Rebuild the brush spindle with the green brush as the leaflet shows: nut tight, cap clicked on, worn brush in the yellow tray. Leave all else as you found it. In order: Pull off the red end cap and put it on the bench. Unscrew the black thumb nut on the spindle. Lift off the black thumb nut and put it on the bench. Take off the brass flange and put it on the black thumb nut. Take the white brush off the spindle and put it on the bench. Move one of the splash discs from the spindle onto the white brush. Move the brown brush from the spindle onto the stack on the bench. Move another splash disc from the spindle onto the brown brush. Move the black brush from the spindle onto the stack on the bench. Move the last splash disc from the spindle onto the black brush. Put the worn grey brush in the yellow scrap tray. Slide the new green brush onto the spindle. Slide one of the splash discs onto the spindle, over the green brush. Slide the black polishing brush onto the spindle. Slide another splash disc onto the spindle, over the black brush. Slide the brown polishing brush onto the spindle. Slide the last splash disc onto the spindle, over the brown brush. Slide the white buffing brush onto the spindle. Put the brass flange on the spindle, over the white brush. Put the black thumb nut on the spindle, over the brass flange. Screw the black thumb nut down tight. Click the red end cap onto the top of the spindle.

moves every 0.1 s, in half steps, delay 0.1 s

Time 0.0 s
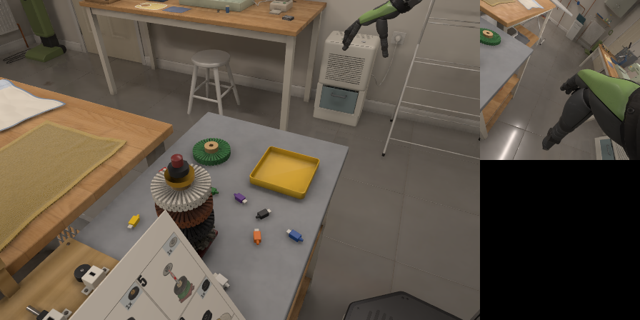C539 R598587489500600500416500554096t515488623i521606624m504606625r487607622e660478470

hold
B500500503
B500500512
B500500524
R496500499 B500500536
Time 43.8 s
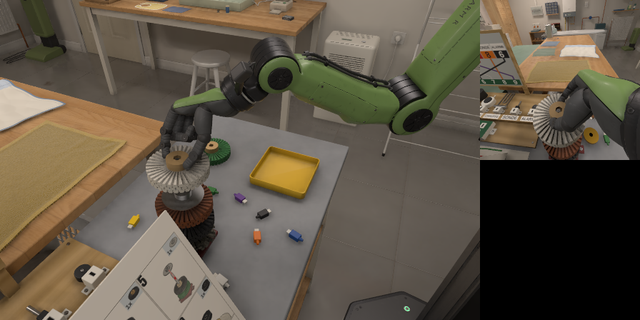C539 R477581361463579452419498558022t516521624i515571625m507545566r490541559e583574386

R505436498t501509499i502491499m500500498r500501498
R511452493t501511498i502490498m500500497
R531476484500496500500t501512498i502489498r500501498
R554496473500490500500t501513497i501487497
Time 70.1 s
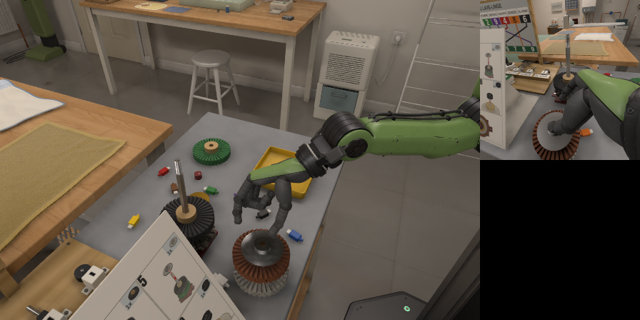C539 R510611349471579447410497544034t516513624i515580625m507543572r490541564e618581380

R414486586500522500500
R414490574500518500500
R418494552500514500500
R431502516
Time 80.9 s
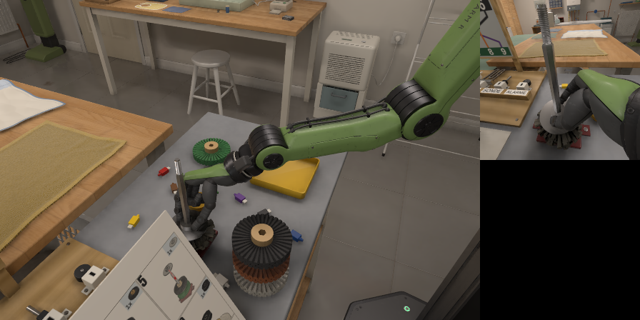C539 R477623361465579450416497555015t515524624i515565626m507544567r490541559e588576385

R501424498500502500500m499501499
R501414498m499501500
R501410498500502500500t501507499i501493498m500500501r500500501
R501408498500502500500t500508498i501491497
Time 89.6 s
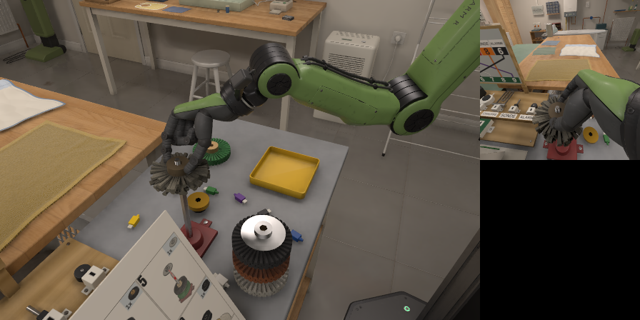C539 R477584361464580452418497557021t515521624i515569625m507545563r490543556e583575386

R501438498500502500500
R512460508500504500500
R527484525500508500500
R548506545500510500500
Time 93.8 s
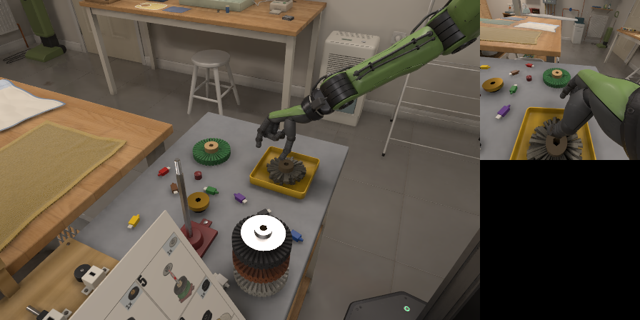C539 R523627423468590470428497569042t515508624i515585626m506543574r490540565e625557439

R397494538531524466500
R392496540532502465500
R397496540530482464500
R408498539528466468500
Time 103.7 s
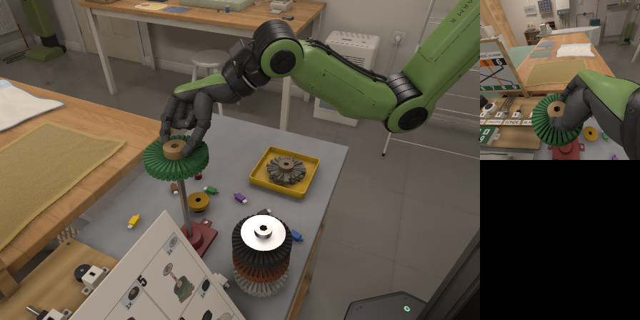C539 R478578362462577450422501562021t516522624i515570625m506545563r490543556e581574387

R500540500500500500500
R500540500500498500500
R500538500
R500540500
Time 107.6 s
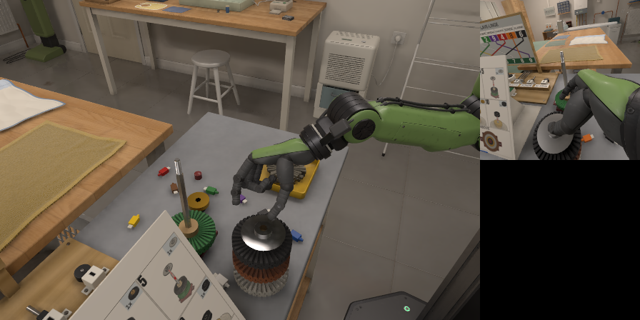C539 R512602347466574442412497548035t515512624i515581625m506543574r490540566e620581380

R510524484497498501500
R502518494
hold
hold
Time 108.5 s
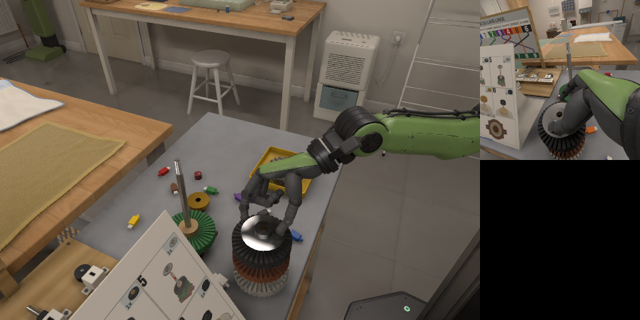C539 R514606344469576442410497544032t515514624i515579625m506543574r490540566e624580376

R501512498513492494500t500504500i500495500
R501512498508494496500t500504500i500495500
R503512499i500495500
Rt500503500i500495500
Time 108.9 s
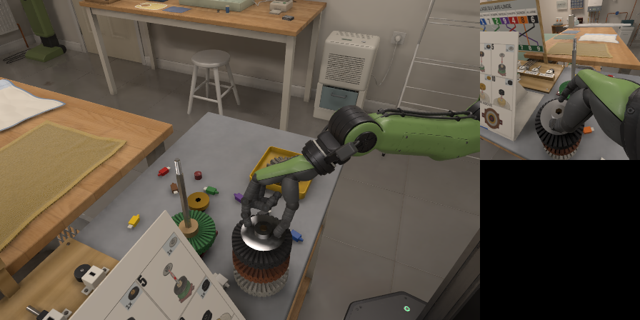C539 R514609344475581447408497539023t515520624i515572625m506543574r490540566e621580375

Rt500504500i500495500
Ri500495500
Rt500504500i500495500
Rt499504500i499500500
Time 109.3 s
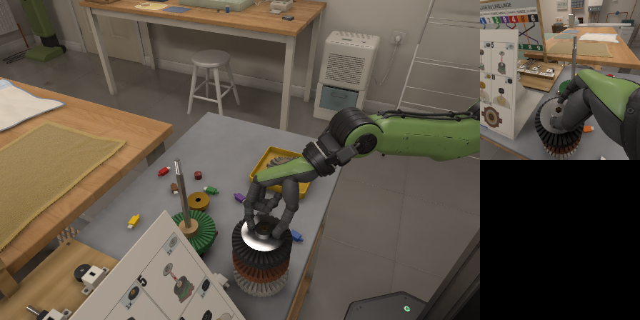C539 R515610344475581447408497539018t516523624i515568626m506543574r490540566e622580375

Rt499501500
Rt500503499i501494498
Rt500507498i502488497m500500497r500500498
Rt500510498i502486497r500500497
Rt500509498i501490498m500500497
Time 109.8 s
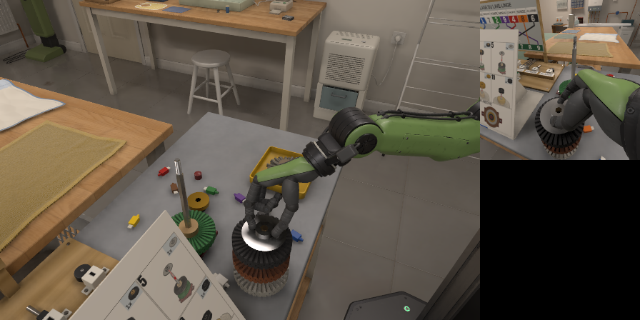C539 R515610344475581447408497539016t516524624i516566625m506544573r490540565e622580375

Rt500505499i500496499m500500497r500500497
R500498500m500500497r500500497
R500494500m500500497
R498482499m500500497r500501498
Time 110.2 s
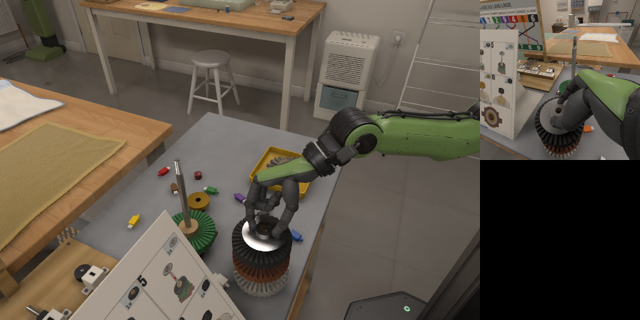C539 R515610344475581447408497539016t515524624i515566625m506544569r490540561e622580375

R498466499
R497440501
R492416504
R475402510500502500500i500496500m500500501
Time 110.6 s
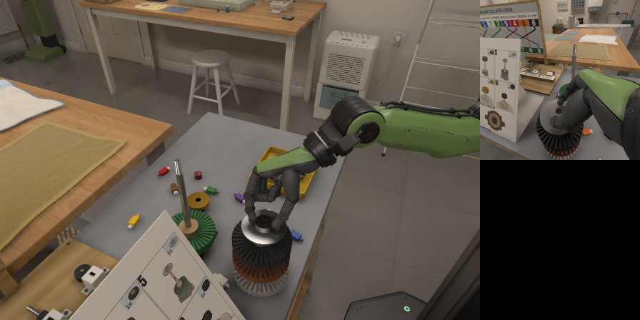C539 R514602344475581447408497539013t515526624i515564625m507544566r490541559e620581375

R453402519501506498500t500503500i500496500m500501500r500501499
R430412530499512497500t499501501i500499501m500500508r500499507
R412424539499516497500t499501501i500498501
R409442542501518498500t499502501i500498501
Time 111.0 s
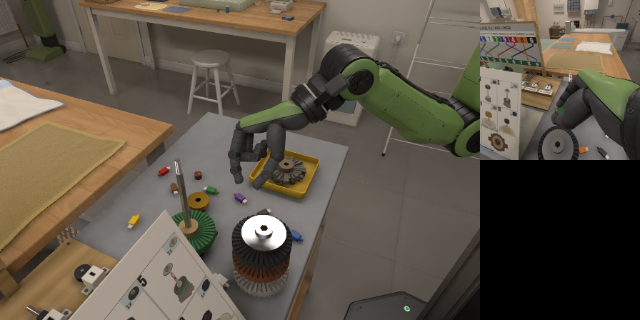C539 R503580349473581448410498545007t515530624i516560625m507543570r490541563e598579379

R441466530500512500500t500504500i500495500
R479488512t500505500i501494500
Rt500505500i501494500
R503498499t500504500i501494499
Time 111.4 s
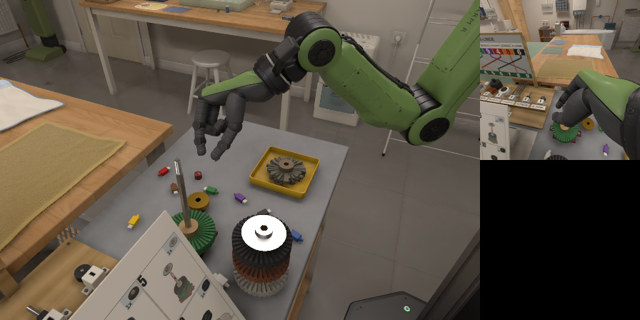C539 R492574354470581450414499551001t515534624i516555626m507544574r490540566e589577381

R500500500500500500500t500499500i500499500
Rt500490500i498515500
Rt500481500i498525500
Rt500479500i499526499
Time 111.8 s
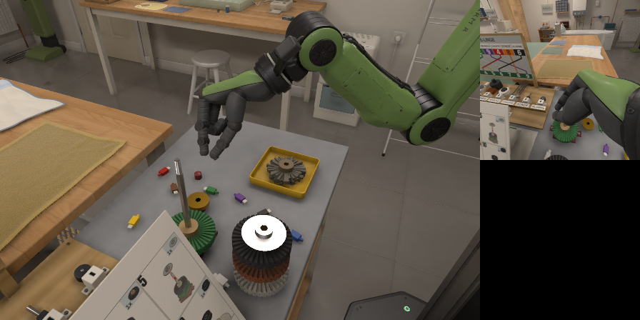C539 R492574354469581450414499551001t515533624i516555626m507544574r490540566e589577381

hold
hold
hold
hold
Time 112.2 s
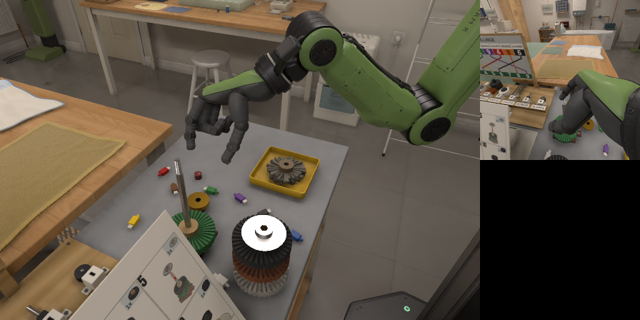C539 R492574354469581450414499551035t515512624i515581625m507544574r490540566e589577381

hold
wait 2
R502486501
R502470501
R508470496503498499500
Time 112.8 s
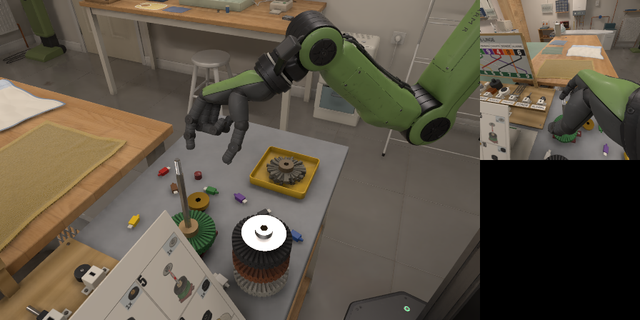C539 R492573354469581450414499551035t515512624i515581625m507544574r490540566e588577381

R519486490503494497500
R534514482505488498500
R549540477510482497500
R561562471512478496500
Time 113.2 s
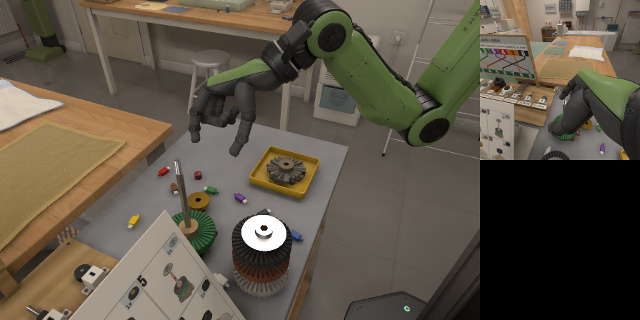C539 R498572351474583451411498545035t515512624i515581625m507544574r490540566e592578378

R567574466512474496500
R560584468512476496500
R547586476510482497500
R531584485505490498500
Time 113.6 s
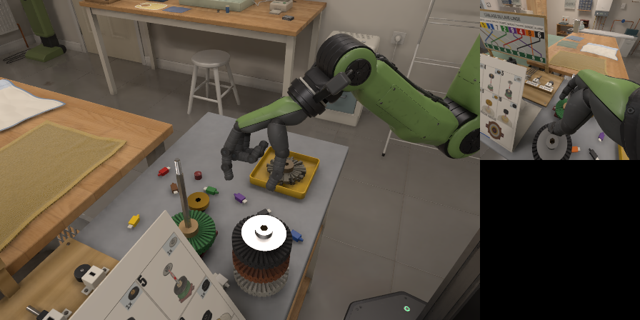C539 R510586346483588455405497531035t515512624i515581625m507544574r490540566e605580374

R518576491503494499500
R508562494502498501500
R503546499
R500524500
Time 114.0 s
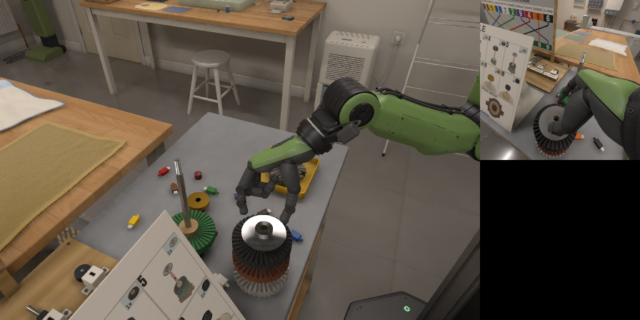C539 R515602344486589457403497526035t515512624i515581625m507544574r490540566e615581373

R500508500
hold
hold
R500506500t500503500i500497500
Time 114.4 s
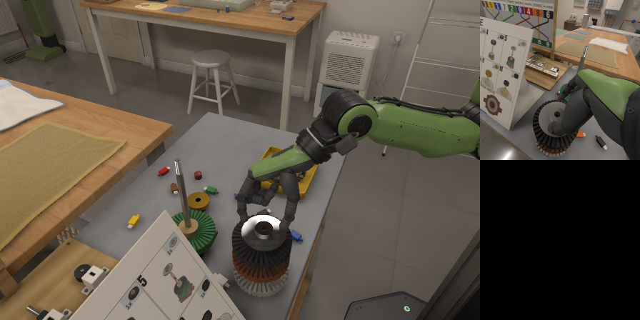C539 R515605344486589457403497526035t515512624i515581625m507544574r490540566e616581374

R500512500t500506500i500495500
R500516500i500495500
R502514501t500508500i500493500m500500499r500500499
R503512499t500502500i500499500m499500500r500500499
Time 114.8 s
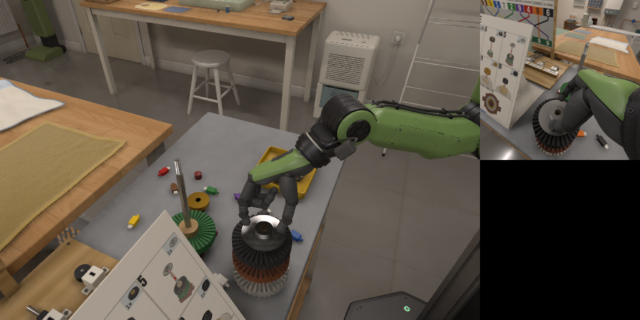C539 R515608344486589457403497526026t515518624i515575625m507544574r490540566e616581374

R501510498t501507499i501493499m500500499
R501506498t500498500i500502500m500500501r500500501
R500502500r500500501
hold
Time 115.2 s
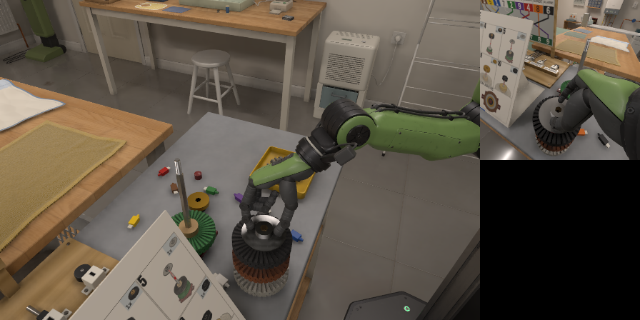C539 R515610344486589457403497526022t515521624i516573625m506544574r490540566e617581374

hold
Rt500498500
Rt500505500i500496500
hold
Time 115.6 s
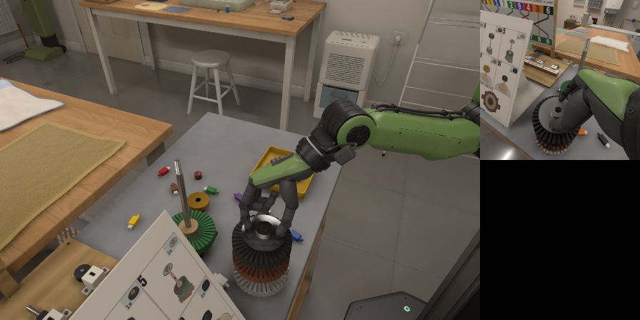C539 R515610344486589457403497526025t515519624i515575625m506544574r490540566e617581374

hold
Rt500504500i500496500
Rt499504500
Ri499496500
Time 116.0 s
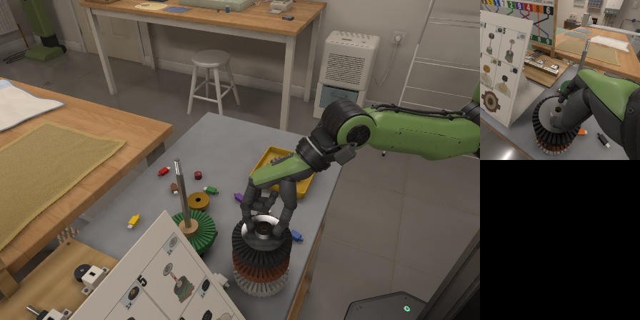C539 R515609344486589457403497526018t516524624i515570625m506544574r490540566e617581374

Rt499499500i499496500
Rt500502500i500499500r500500499
Rt500504499i501497499m500500497r500500497
Rt500506499i501496499
Rm500500497r500500497
Rm500500497r500501497
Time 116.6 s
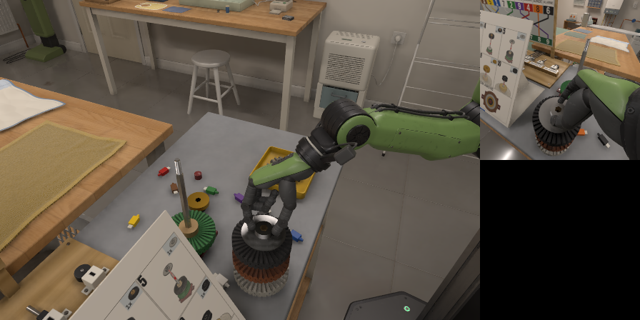C539 R515609344486589457403497526015t516526624i515569625m506544572r490540564e617581374

Rm500500497
R500502500496504501500
R502502501485514505500
R503504503476522508500
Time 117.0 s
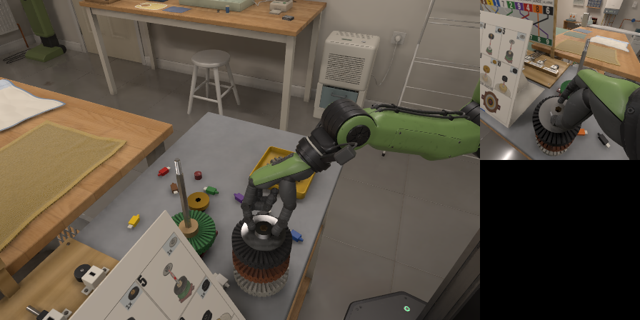C539 R515609344484588455404497528015t515526624i515569625m507544569r490541561e618581374

R505504504473524511500
R505504504475520510500
R503502503485512505500
hold
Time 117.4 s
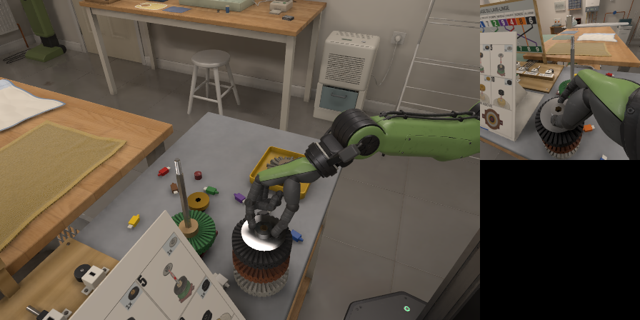C539 R515610344472578444409497542015t515526624i515569625m507544569r490541561e624580376

hold
hold
hold
Rm500500499r500500499
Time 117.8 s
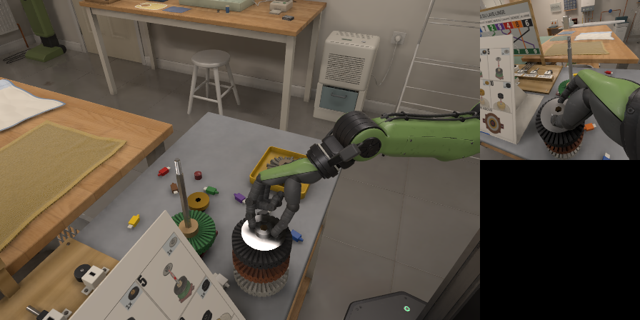C539 R515610344470577443410498544015t515526624i515569625m507544569r490541561e624580376

Rt500505499i500495499
hold
hold
hold
R500496500
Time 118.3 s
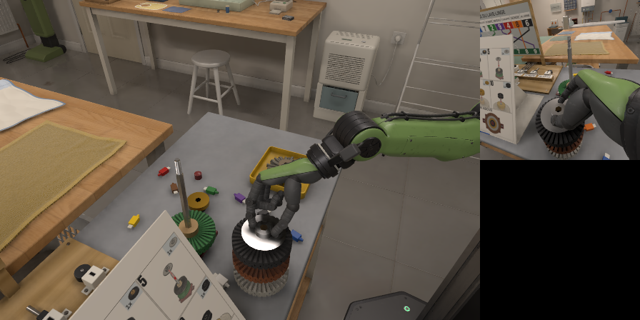C539 R515610344470577443410498544015t515526624i515569625m507544568r490541560e624580376

R500482500
R498466499
R498440499
R493416502
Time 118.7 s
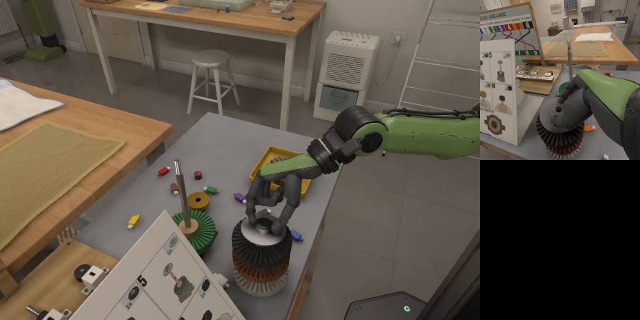C539 R515606344470577443410498544015t515526624i515569625m507544568r490541560e624580376

R475400510t501506499i501494499m500500499r500500499
R453400519500504500500
R430410530500510500500t501505499i501495499
R415424538500514500500
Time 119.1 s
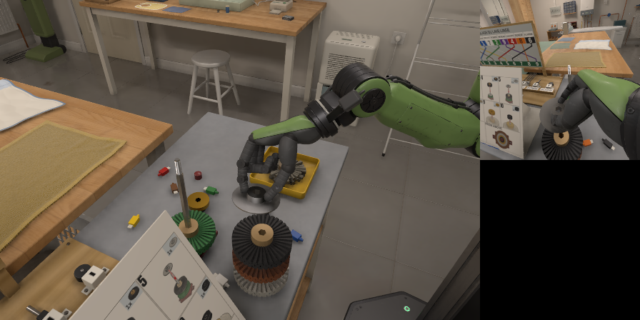C539 R510587346469577444411497545015t515526624i515569625m507544567r490541559e614581377

R409442540500516500500
R411456541500516500500
R418476539502514501500
R428496536502512501500t501506499i501494499
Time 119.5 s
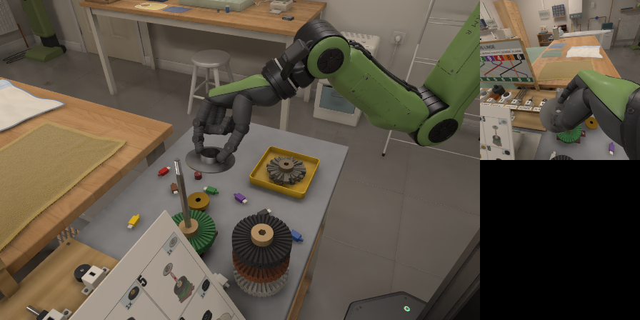C539 R491574354464577447416498554015t515526624i515569625m507544567r490541559e591577383

R448514528t501508499i501493499m500501499r500501499
R465524520499506502500t501509498i501492498m500501498r500501498
R483526511t501507498i501493498m500501498
R496522505500500500500t500504499i500495499
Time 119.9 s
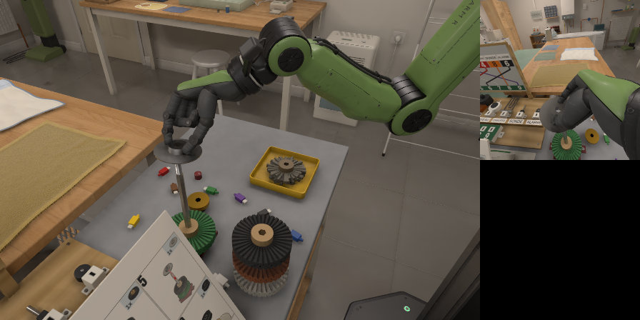C539 R479576360460577450420498559015t515527624i515569625m507544566r490542558e582574386

R501514503m500500501r500500501
hold
Rt501505499
hold
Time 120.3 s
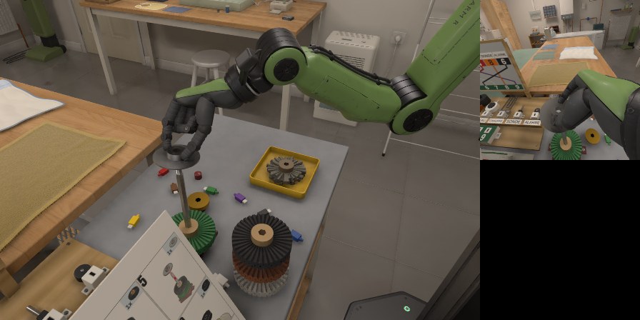C539 R478579361460577450420497560015t515526624i515569625m507545566r490542558e583575386

hold
R498500499505498493500
R496504499510496484500
R494510498509496486500
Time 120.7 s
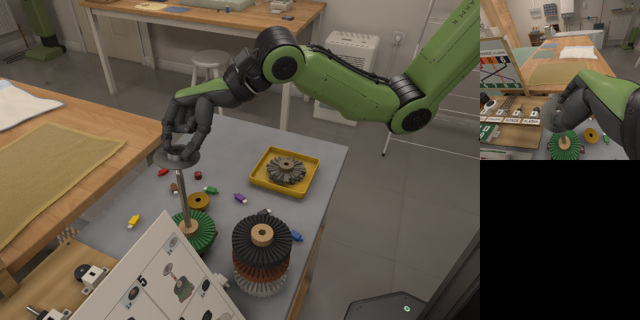C539 R478579361465580452419500559015t515526624i515569625m507545566r490542558e580574385

R496516499
R500528500503498499500
R502536501
R502540501
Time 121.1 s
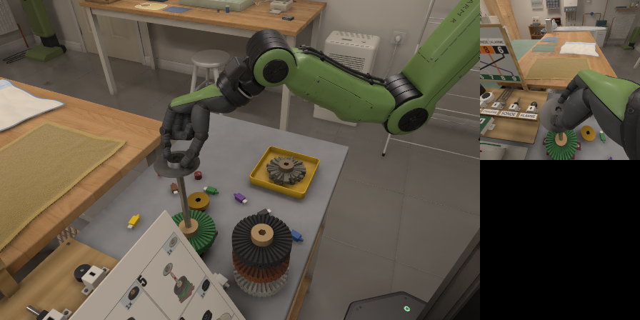C539 R478584361468582453418500557015t515526624i515569625m507545566r490542558e580573385

R500540500500500500500
R500542500
R500544500500498500500
R500560500502496501500
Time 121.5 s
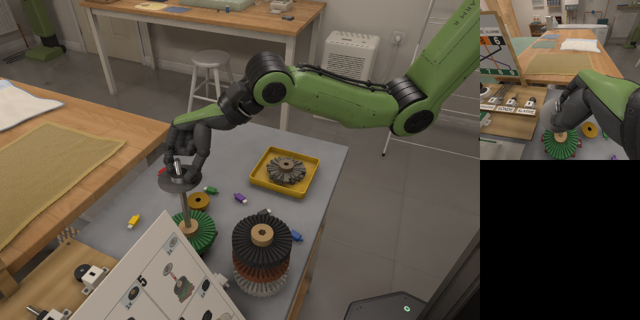C539 R478594361469582453417501556015t516526624i515569625m507545566r490542558e584575385

R500580500502496501500
R500592500502496501500
R500592500502496501500
R500584500502496501500t500506499i501494499
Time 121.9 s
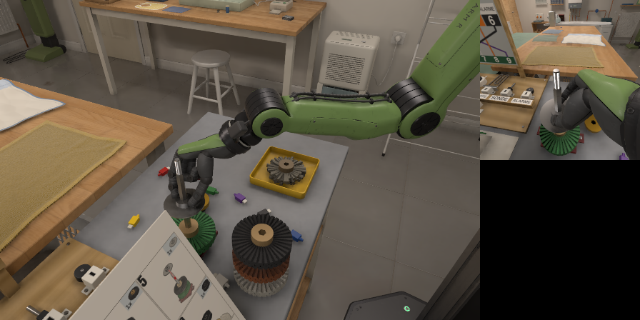C539 R478610361470583453416500554015t516526624i515569625m507545566r490542558e586576385

R500572500502496501500t500505499i501495499
R500550500t500506499i501494499
R499528502t500507499i501492499
R499512502t501504499i501495499
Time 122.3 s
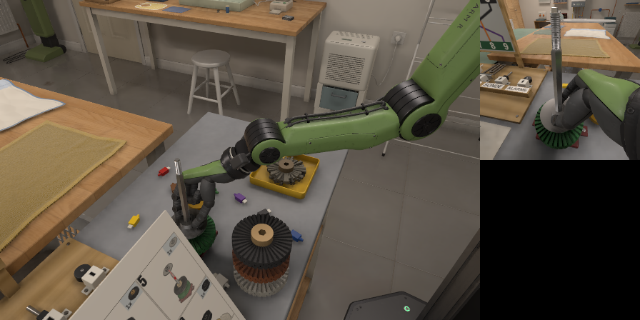C539 R478623360471583453415499552015t515527624i515569625m507545566r490542558e586576384

Ri501495499
Rt501505499
hold
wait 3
R500498500
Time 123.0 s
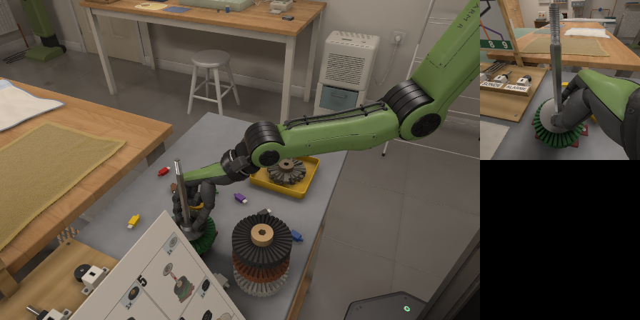C539 R478624361471583453415499552016t515526624i515568625m507545566r490542558e586576383

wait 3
R500498500t501503500i500498500
Rt500499500i500499500
R500496500t500498500i500501500
R500494500t500497500i500503500
R500486500t500497500i500504500
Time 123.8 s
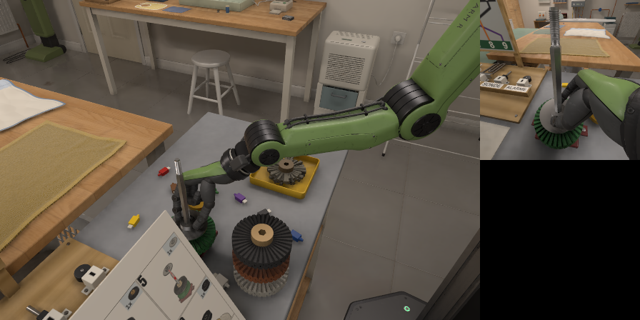C539 R478623361471583453415499552018t515524625i515570625m507545566r490542558e586576384

R503476503t500491500i500510500m500499503r500499503
R512468515500504500500t500485500i500514500m500499505r500499505
R520464526500506500500m500500506r500499505
R527468531500506500500m500500505r500499504
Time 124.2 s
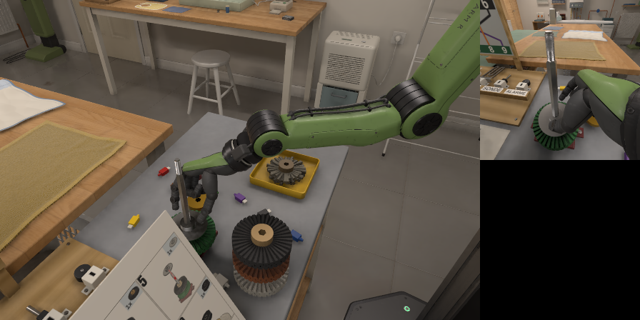C539 R479618363470583454416499554035t515513625i515582626m507544570r490541562e587576385

R532472528500506500500
R547474512497504501500r500500502
R563470490494500504500r500500501
R577470462491494507500
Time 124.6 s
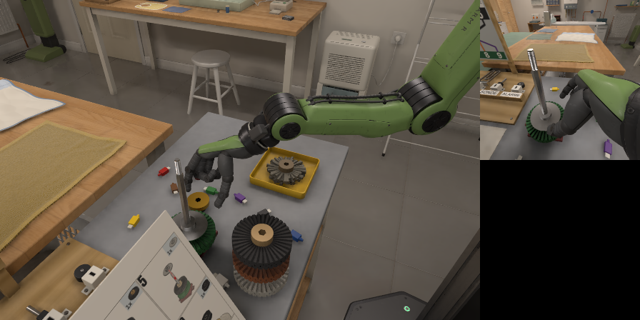C539 R487612367467583454418499557042t515508625i515585626m507544574r490540566e595578391

R585474435490490509500
R585478422488488509500
R577484419488488509500
R563494429491490507500
